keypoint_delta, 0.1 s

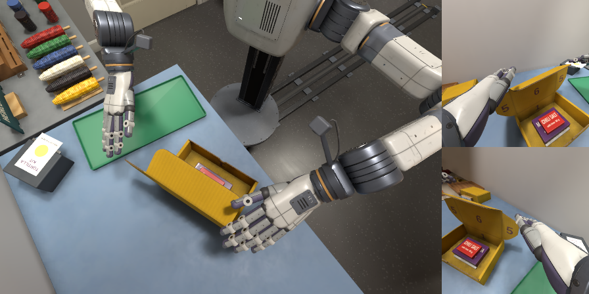R -167 533 260, 42 86 -30, -47 -7 -88, 29, tips 55 104 74, 27 142 99, 4 154 102, -18 145 97, -39 121 88. L 86 485 74, -47 86 19, 65 20 73, 29, tips 56 -104 75, 27 -143 97, 4 -153 102, -18 -145 97, -40 -123 85. Base. Camera 1537, 5 93 36, 100 -5 0

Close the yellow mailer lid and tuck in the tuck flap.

R488506499518483478512489492t500500500i500502497m500500500r500499500l499502497 L506506481485487518493495510t500500500i500500500m500501501r500500500l500500500 B500500500
